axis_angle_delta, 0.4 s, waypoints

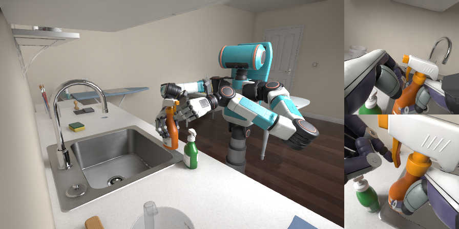R 628 44 1033, -3 50 -86, 100 6 0, 42, tips 16 16 122, 20 71 123, 3 73 123, -13 73 119, -27 73 108. L 618 71 1128, 50 -68 -55, -87 -43 -26, 0, tips 22 -45 80, 18 -50 119, 6 -36 87, -9 -31 78, -20 -32 71. Camera 1077 628 1355, -58 -75 -30, -79 61 0

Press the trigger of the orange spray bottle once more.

right position: -0.2 0.3 0.1; rotation: -0.83 -0.12 0.54 0.7; gripper: 2.7; thumb: 0.4 4.4 -1.8; index: 0.0 -2.6 -0.7; middle: 0.1 -1.3 -0.4; ring: 0.1 -0.5 -0.1; little: 0.0 0.0 0.0
left position: 0.0 -2.1 0.0; rotation: -0.17 -0.34 -0.93 0.4; thumb: 0.0 0.0 0.0; index: 0.0 0.1 0.0; middle: 0.0 0.0 0.0; ring: 0.0 0.0 0.0; little: 0.0 0.0 0.1
